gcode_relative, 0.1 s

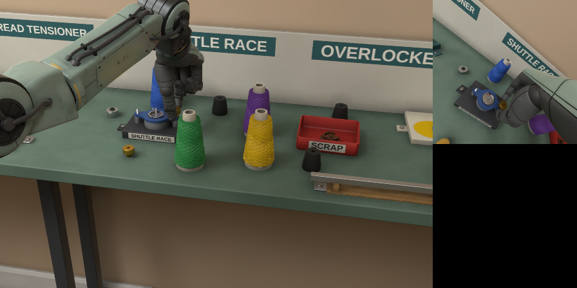R 640 30 62, 0 0 -100, 93 36 0, 14, tips 19 33 149, 21 80 150, 8 53 90, -13 48 80. Camera -157 -558 546, 74 45 -50, 53 -85 1

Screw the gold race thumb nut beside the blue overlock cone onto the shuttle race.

G91 G1 X0.0 Y0.0 Z0.0 A0.0 B0.0 C0.0 S12.1
M100 (thumb) 0.3 1.9 -0.3
M100 (index) 0.1 -2.9 0.0
